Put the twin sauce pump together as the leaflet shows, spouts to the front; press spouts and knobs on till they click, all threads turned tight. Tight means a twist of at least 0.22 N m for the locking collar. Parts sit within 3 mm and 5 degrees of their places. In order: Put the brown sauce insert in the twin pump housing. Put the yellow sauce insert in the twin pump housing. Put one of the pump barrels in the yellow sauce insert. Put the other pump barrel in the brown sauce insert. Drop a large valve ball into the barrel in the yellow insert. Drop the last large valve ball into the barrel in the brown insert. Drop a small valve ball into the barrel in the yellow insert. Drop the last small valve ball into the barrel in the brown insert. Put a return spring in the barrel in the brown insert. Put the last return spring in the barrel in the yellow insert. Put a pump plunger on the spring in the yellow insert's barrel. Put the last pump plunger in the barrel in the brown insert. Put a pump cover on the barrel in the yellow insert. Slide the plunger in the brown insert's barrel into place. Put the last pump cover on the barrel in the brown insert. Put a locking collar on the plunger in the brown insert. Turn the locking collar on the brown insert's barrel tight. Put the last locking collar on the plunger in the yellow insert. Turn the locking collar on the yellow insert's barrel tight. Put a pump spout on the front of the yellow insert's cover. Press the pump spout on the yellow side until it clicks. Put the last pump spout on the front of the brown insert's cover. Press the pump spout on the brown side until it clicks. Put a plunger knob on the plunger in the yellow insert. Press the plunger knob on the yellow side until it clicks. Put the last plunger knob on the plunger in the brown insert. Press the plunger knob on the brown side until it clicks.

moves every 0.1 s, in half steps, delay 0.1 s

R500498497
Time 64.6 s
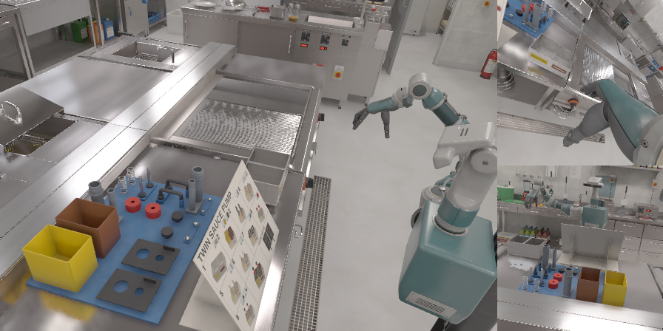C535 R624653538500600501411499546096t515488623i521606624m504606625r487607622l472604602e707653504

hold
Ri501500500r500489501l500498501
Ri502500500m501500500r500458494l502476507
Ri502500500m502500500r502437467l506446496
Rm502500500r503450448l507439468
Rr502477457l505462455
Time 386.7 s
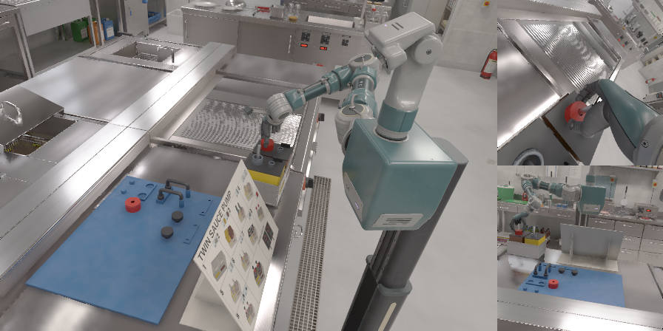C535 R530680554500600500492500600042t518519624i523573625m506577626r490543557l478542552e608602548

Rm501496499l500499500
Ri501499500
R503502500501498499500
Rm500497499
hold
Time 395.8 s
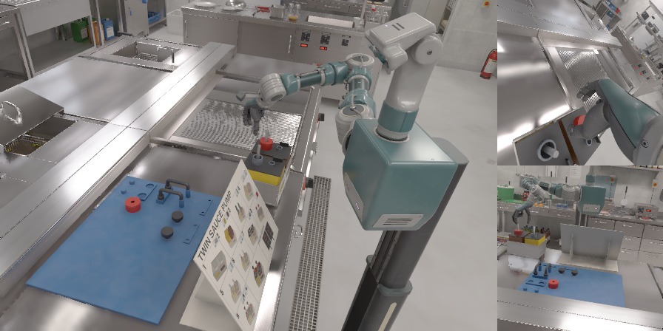C535 R513661545500600500461500592060t515509624i523584626m506585625r490540566l479539559e600604551

R406506445500466500500
R404508446500466503500
R404510446500466503500
R406512445501466501500
R409514445500466500500
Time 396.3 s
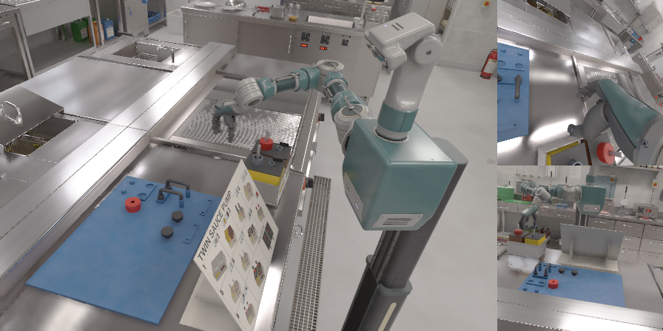C535 R488663532500600500436500576060t515509624i523584626m506585625r490540566l479539559e576612553

R407514446499466501500
R409516448499466501500e425524483
R410518446500466503500
R410520446500468503500
R411526448500468500500
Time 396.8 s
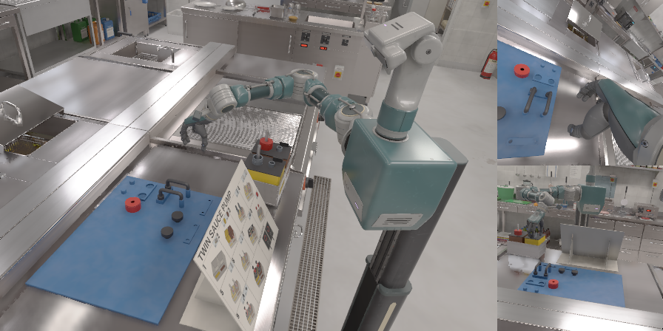C535 R463667519500600500416500554060t515509624i523584626m506585625r490540566l479539559e555620549

R410528449500468500500
R412532451500468503500
R413536449500468503500
R416540452499468501500e434522453
R419546452499470501500
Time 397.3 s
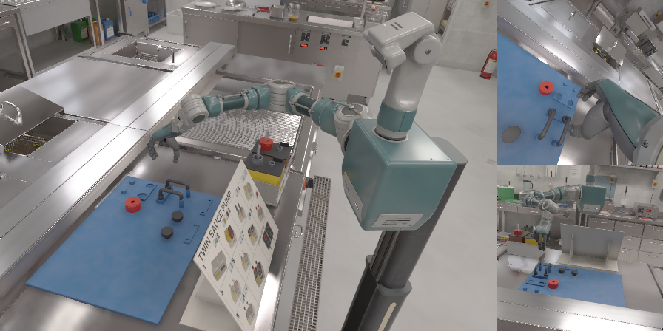C535 R439675506500600500404500528060t515509624i523584626m506585625r490540566l479539559e536627539

R421554455500472503500
R427566457501474501500
R439574466501478501500
R451582472499482501500
R470578482499488501500
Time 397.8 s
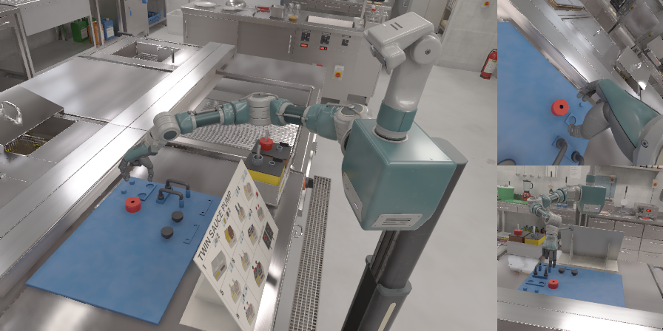C535 R418692495501600501400501502060t515509624i523584626m506585625r490540566l479539559e519636521

R487566490500494503500
R497542497500498503500
R501520499
R501504499
R503500497
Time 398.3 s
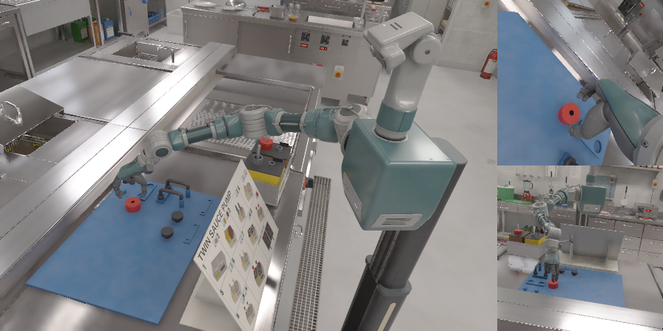C535 R414704493500600500400500497060t515509624i523584626m506585625r490540566l479539559e517641517

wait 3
R504498499
R504506499
R504520499
R504530499e494508489
R504532499
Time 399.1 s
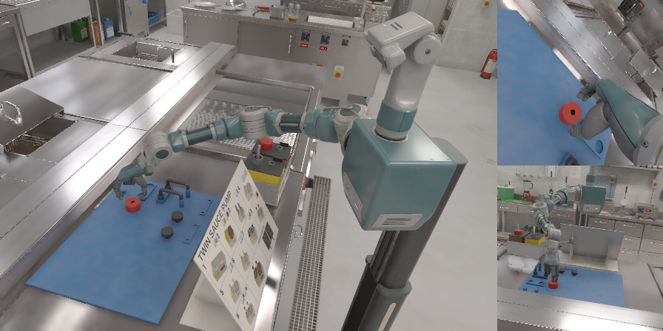C535 R414707493500600500400500497060t515509624i523584626m506585625r490540566l479539559e517642516

R501526499
R503524497
R503514497
R506506497
hold
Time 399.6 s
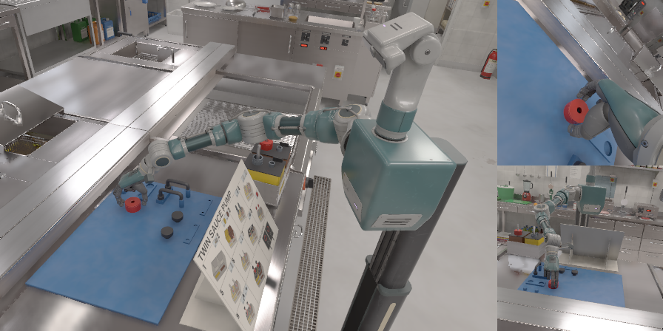C535 R414713493500600500400500497060t515509624i523584626m506585625r490540566l479539559e516644514

hold
Rt500506501i500496500m500495500
hold
Rt500505500i500496500m500495500
Rt500504500i500495500m500495500
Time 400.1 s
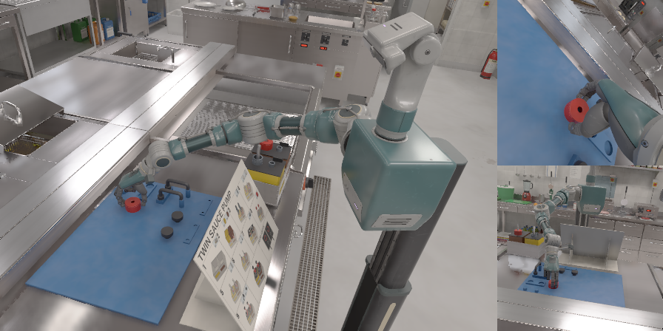C535 R414714493500600500400500497052t515514625i523581626m506581626r490540566l479539559e517644514

Ri500495500m500495500
Rt500504500i500495500m500499500
Rt500499500i500498500
Rt501509498i500496499m500495498r500500499
Rt501519496i499491498m500489497r500500497l500501498
Rt502527493i499487497m500487496l501500497
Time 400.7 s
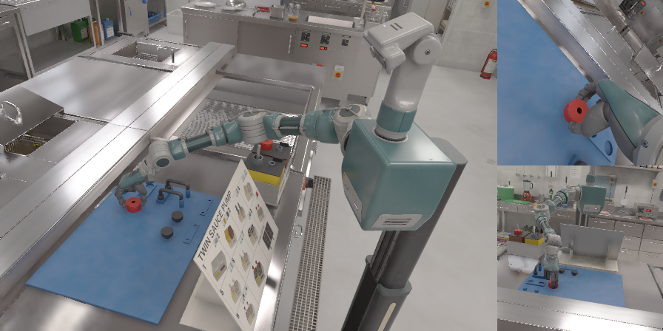C535 R414714493500600500400500497047t515515625i524576626m506578625r490540566l479539559e517644514

Rt502526494r500500497l501500497
Rt502526494i499487498m500486497r500500497l501501498
Rr500500497l500500498
Rr500500497l500500498
hold
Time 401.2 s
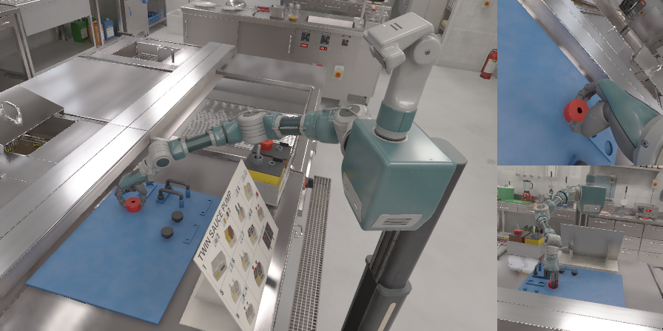C535 R414714493500600500400500497043t515517624i524575625m507576625r490540561l479540555e517644514

Rr500501497l500501498
hold
R506496497
R507496498r499501498l500501498
hold
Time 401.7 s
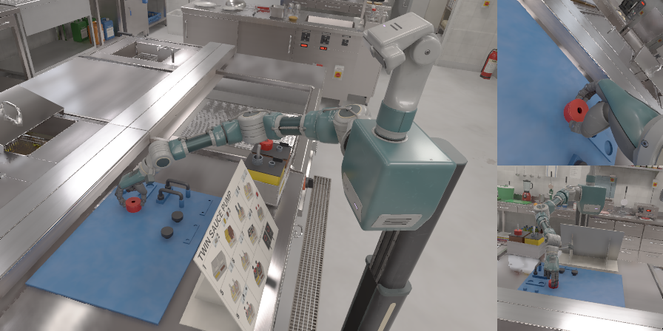C535 R414713493500600500400500497043t515517624i524575625m507576625r490541558l479540553e517644514

hold
Rr500502499l500501500
R503494497
R503476497
R503452497
R504424499500498500500
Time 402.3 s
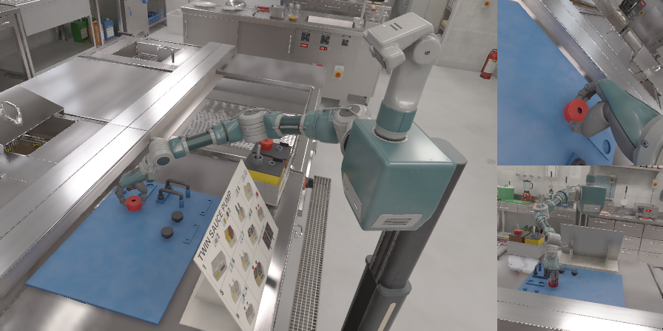C535 R415711493500600500400500497043t515517624i524575625m507576625r490543556l478542551e517644515

R510402501500494500500
R523392505500488500500
R538394509500482500500e528454549
R553400515500472500500
R561408517500466500500
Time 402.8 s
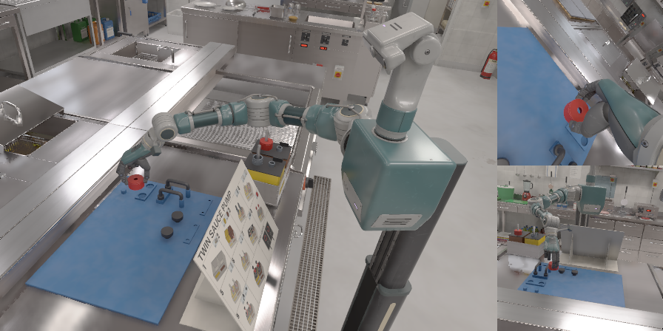C535 R420687495499600500401500487043t515517624i524575625m507576625r490543556l478542551e521634525

R568420519500462500500
R571434519499460499500
R572444520499460499500
R572452520499460499500
R574458521500460500500
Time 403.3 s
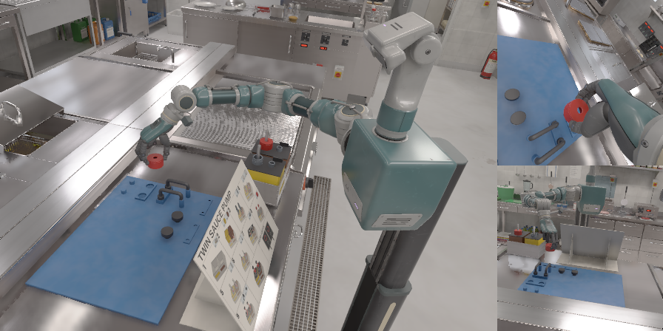C535 R439668501499600500412499453043t515517624i524575625m507576625r490543556l478542551e537626540

R574464521500460500500
R574468521499460499500
R572472520499460499500
R572474520499460499500
R572478520500460500500
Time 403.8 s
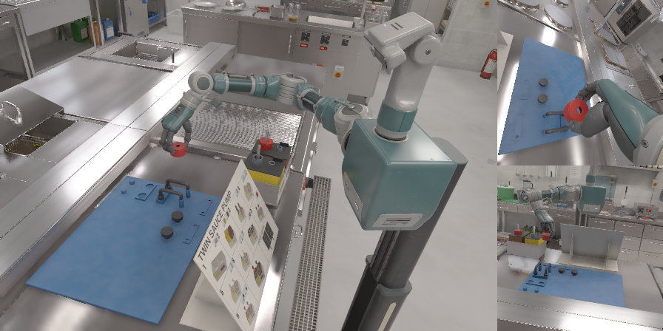C535 R455661506499600500431499428043t515517624i524575625m507576625r490543556l478542551e547623545

R572480520500460500500
R572482520500460500500
R574484521500460497500
R574486521500460497500
R572488520499460499500
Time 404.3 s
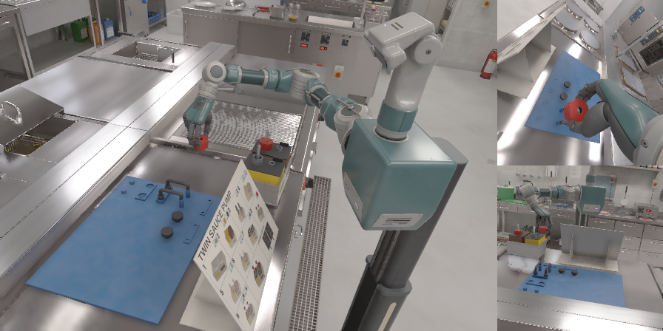C535 R474656511499600500460500408043t515517624i524575625m507576625r490543556l478542551e558619550

R572490520500462500500
R572492520500462500500
R572492520500460500500
R572494520499460499500
R574496521500460497500
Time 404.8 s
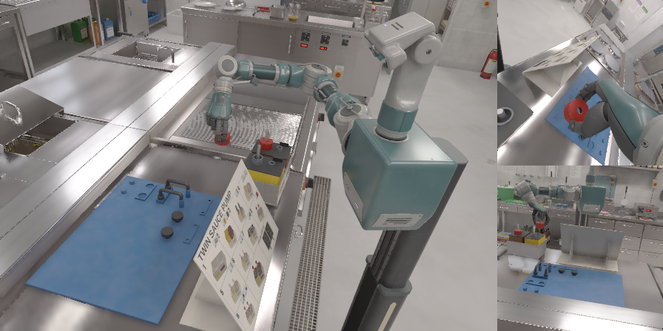C535 R493654518499600499498499400043t515517624i524575625m507576625r490543556l478542551e570614553

R574498521501462499500
R572498520500462500500
R572502520500460500500e535490504
R572504520499460499500
R570508520500462500500
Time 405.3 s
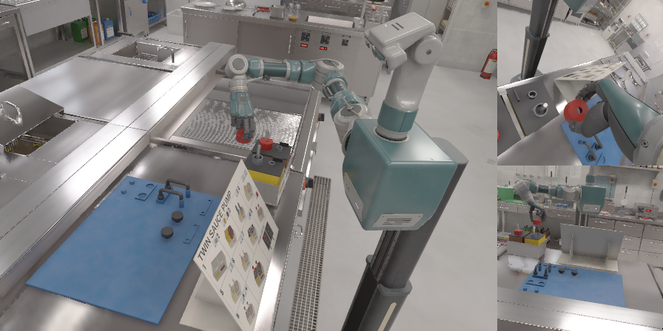C535 R512655523499600499532500405043t515517624i524575625m507576625r490543556l478542551e580610553

R565512519501466499500
R554518513501472499500
R540520508501480499500
R521514504500488500500
hold
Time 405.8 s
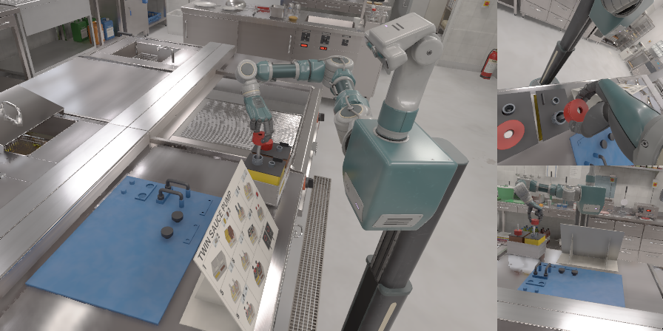C535 R523659527499600500552500414043t515517624i524575625m507576625r490543556l478542551e586607553

R501500499
hold
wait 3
R500500497
hold
hold
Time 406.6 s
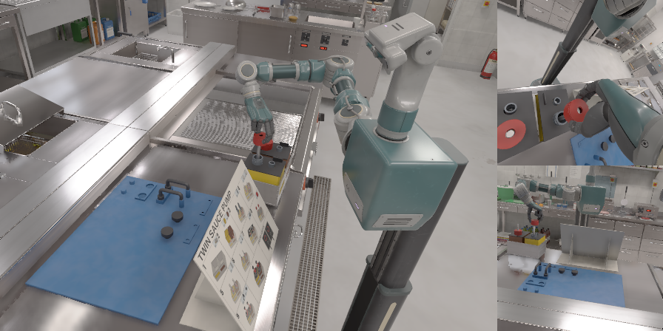C535 R523659527499600499552500415043t515517624i524575625m507576625r490543556l478542551e586607553

hold
R501508499
R501520501501500501500
R501530501
R503534500
R501532499
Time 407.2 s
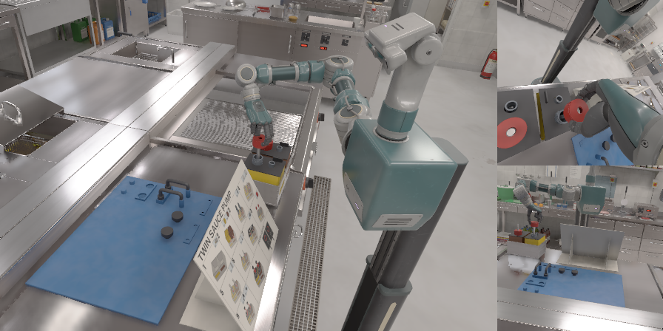C535 R523663528499600500552500415043t515517624i524575625m507576625r490543556l478542551e586607553

R500526497
R501518496
R503514497
R503514497501500501500t503526494i498487497m499486496
R503518497
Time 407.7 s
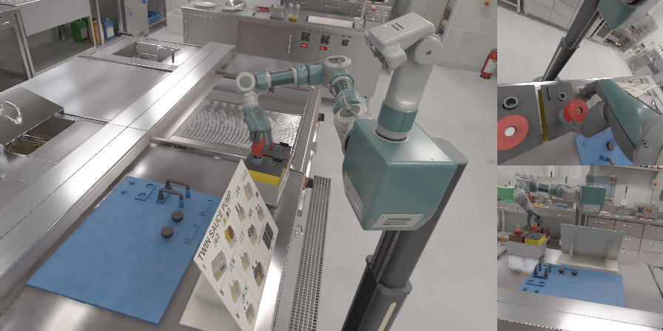C535 R523669528499600500552500415043t515517624i524575625m507576625r490543556l478542551e585607553

R503520497501500499500
R500520497500500497500
R500518497
R500516497
R503518497
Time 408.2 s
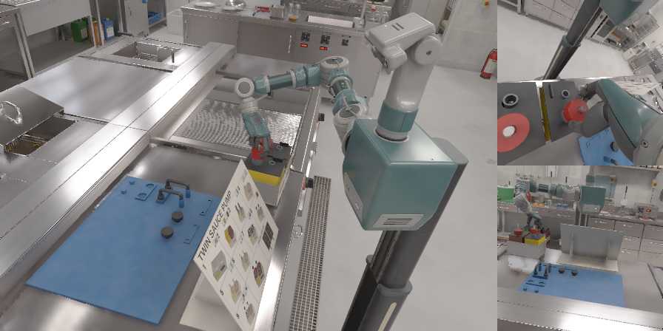C535 R522675527500600500552500415043t517517624i524575625m506576625r490543556l478542551e583608553

R503518497
R503518497
R501512499t501527493
R501508499
hold
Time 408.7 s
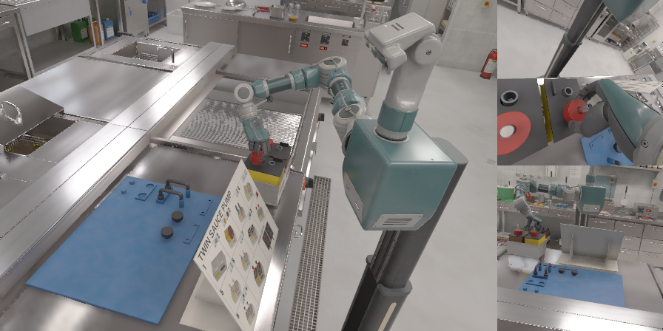C535 R523679527500600500552500415043t517517624i524575625m506576625r490543556l478542551e582608553

Rt500526494
R501502499
R501502499500504500500
R501502499500524500500
R501502499500548500500
R501504499500576500500e552476495
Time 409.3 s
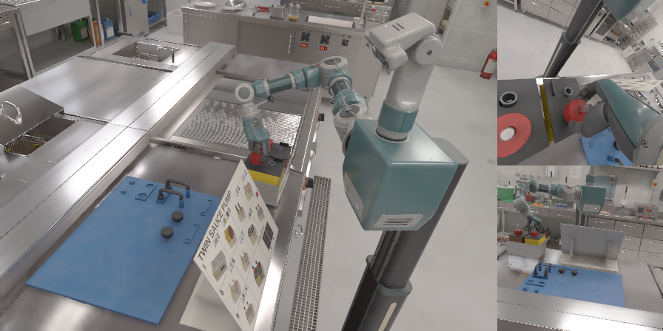C535 R523679527500600500547500412043t516517624i524575625m506576625r490543556l478542551e583608553

R500502500501594501500
R500502500501604501500
R501504501500606500500
R501504501500606500500
R501502501500606500500
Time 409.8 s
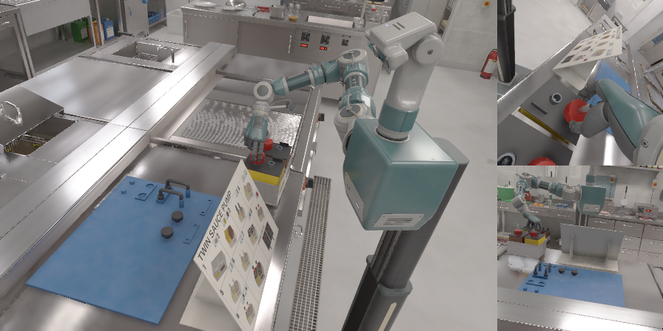C535 R522679527500600500472500404043t515517624i524575625m506576625r490543556l478542551e599599550

R501504501501604499500
R501504501501600499500
R501502499501580501500
R503502500501558501500
R503504500500544500500e462438482
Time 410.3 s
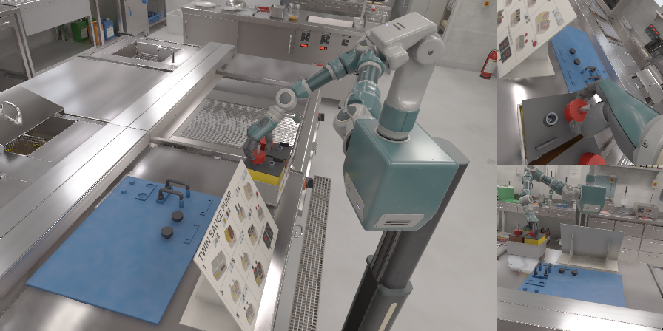C535 R522679528500600500410500457043t515517624i524575625m506576625r490543556l478542551e608582543

R503504500500540500500
R501502499500540500500
R503502497500542500500e379412458
R503502497500546500500
R501504499500548500500
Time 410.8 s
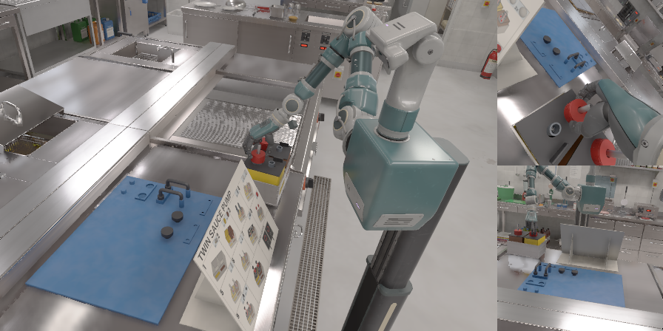C535 R522679528499600500400499492043t515517624i524575625m506576625r490543556l478542551e589562535

R503502500501550499500
R503502500501552499500
R503504500500558500500
R503502500500550500500t500515498i499493499m501492498e440494473
R503502500500530500500t500501500i500499500m500499500
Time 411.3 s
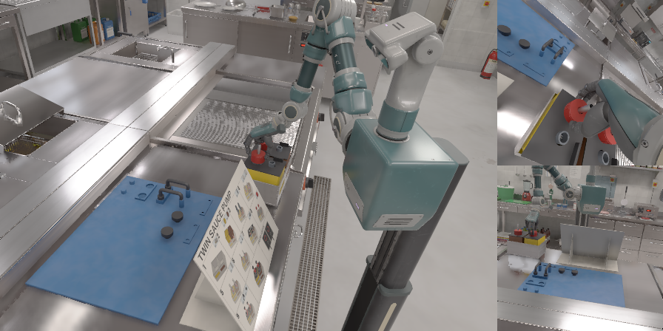C535 R522679528500600500407500536043t515517624i524575625m506576625r490543556l478542551e563553524

Rt500499500i500501500m500501500
Rt500499500i500502500m499502500
Rt500499500i500502500m500502500
R503500497t500498500i500503500m500503500
Rt500493500i499508500m500507500r500499502l500499501
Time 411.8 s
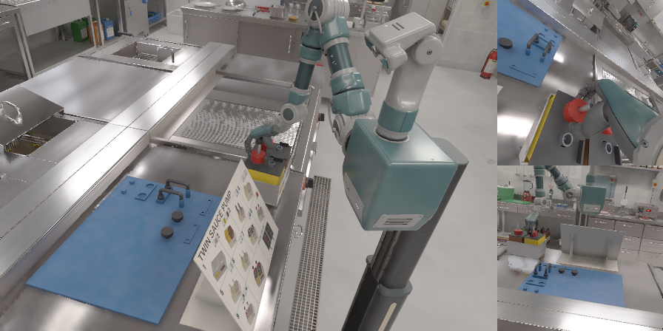C535 R522680528500600500412500548048t515514624i524577625m506578625r490543556l478542551e560552522

Ri499508500m500506500r500498506l501498505
Rt500496500i500505500r500499504l500499503
Ri500501500r500498506l501499505
Rr500499505l501499504
hold
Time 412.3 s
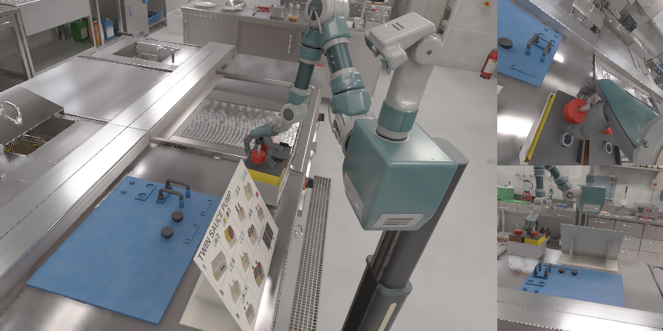C535 R522680528500600500412500548062t515508624i524585625m506585625r490541561l478540555e559552522

Rr500500502l500500502
Rl500500501
Rt500501500
R503498497500488500500r500500501
R503498497500462500500
R501498499500448500500
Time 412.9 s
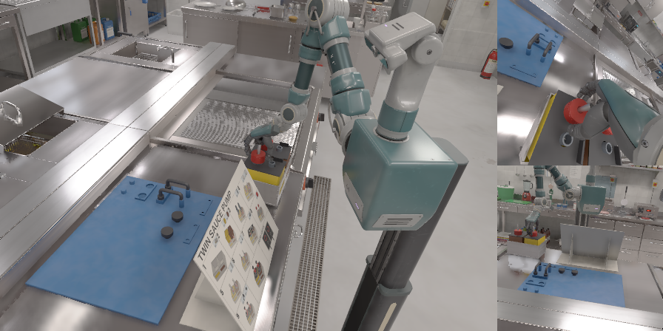C535 R522680528500600500411500545061t515509624i524585625m506585625r490541566l479539559e560552522

R503500500500452500500
R504500499500460500500
R501500496500464500500
R500498497500466500500
R500498497500468500500
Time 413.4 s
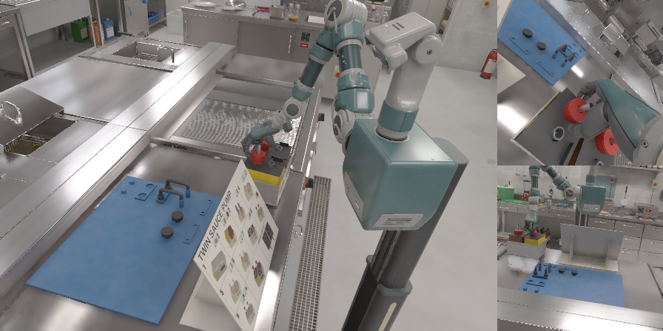C535 R522680528500600500400500508061t515509624i524585625m506585625r490541566l479539559e577556530

R501498499500468500500
R501500499500468500500
R500500497500468500500e617606543
R499498496500470500500
R497498494500470500500
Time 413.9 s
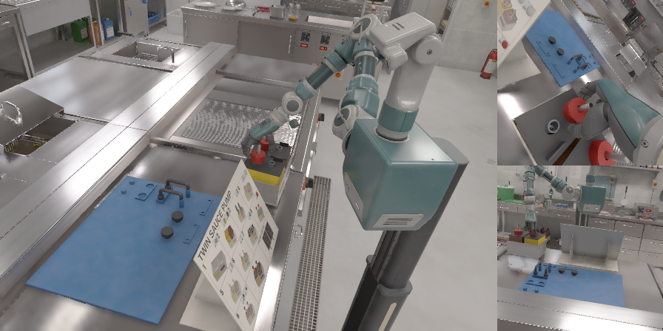C535 R523680529500600500402500479061t515509624i524585625m506585625r490541566l479539559e602573540

R497498494500470500500e534560516
R499498496500470500500
R499498496500472500500
R499500496500464500500
R499498499500436500500
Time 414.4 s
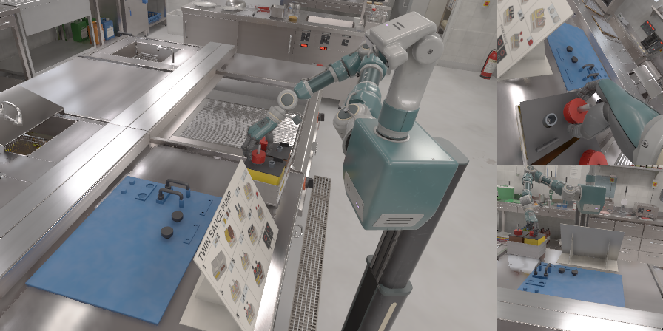C535 R522679528500600500411500455061t515509624i524585625m506585625r490541566l479539559e611588544

R499498499500406500500
R497498500500390500500
R499500499499386499500
R499498496499386499500
R499498496499386499500
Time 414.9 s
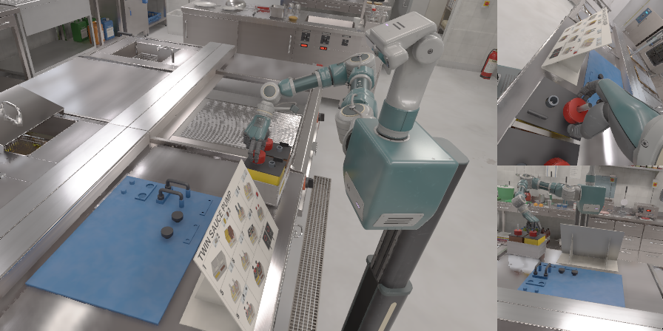C535 R522679529499600500478500402061t515509624i524585625m506585625r490541566l479539559e598605551

R500498497501386499500
R501500499501386499500
R503500497501388499500
R503500497501388499500
R503500500500386500500
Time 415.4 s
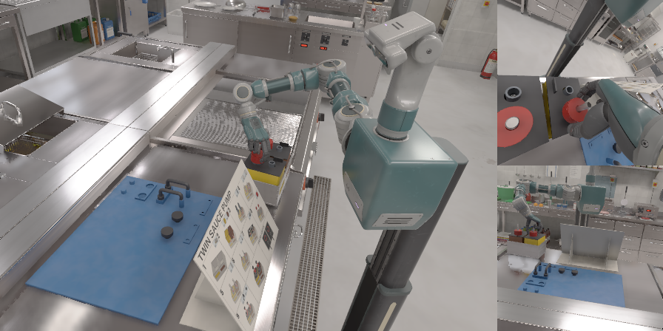C535 R522679529499600499562500422061t515509624i524585625m506585625r490541566l479539559e580611553

R503500500500390500500t500503500i500496500m500497500
R504500499501406499500t500505500i500495500m500495500
R503498497503428500500i500495500
R503500497501460499500t500504500i500495500m500495500
Rt500504500i500495500m500495500
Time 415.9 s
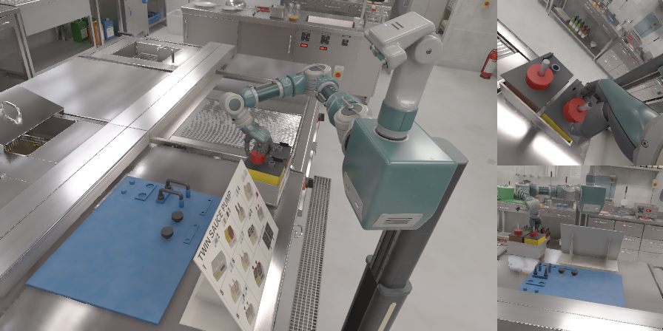C535 R522679529500600500600500496053t515513624i524581625m506581625r490541566l479539559e569615552

R501500499500498500500t500504500i500501500m501500500
Rt500504500i500502500
Rt500505499i500496499m500496499
Rt501514498i499490499m500490498r500500497l500500498
R503498497501512501500t502522495i499486498m499486497l501500497
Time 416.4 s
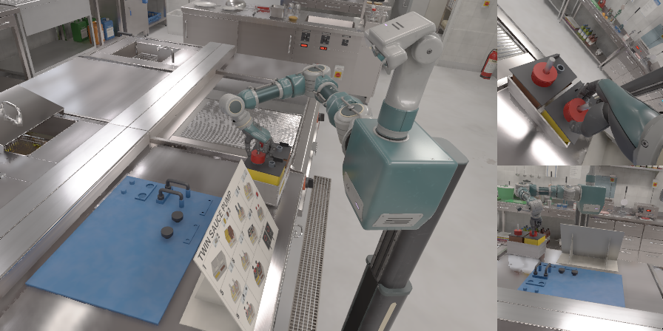C535 R522679529500600499600500503046t515517624i524578625m506579625r490541566l479539559e569616552

R503498497501538501500t502524494r500500497
R503498497500566500500t502526494i499487498m500486497r500500497l501501497
R503500497500592500500r500500497
R504500496501608501500r500500497l500500498
R504500496501612501500m499486496r500500497l500500498
